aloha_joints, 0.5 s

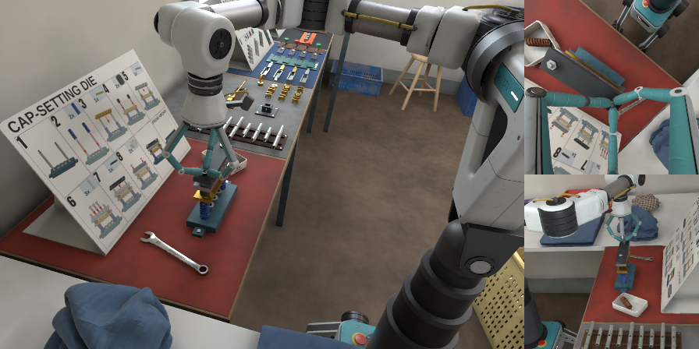R joints 94 22 -90 87 -90 90 148, 536 16 122, 0 0 -100, -10 99 0, 9, tips 0 -8 166, 11 4 167, -9 8 167. Torso joints 313. Base. Camera 313 575 597, 15 -79 -60, -96 -25 9
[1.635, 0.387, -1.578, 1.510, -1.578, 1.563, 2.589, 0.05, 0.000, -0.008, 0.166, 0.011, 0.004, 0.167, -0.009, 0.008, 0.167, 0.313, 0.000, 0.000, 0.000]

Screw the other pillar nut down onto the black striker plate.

[1.631, 0.388, -1.578, 1.510, -1.580, 1.561, 2.636, 0.06, 0.000, -0.010, 0.166, 0.012, 0.005, 0.167, -0.010, 0.008, 0.167, 0.312, 0.000, 0.000, 0.000]
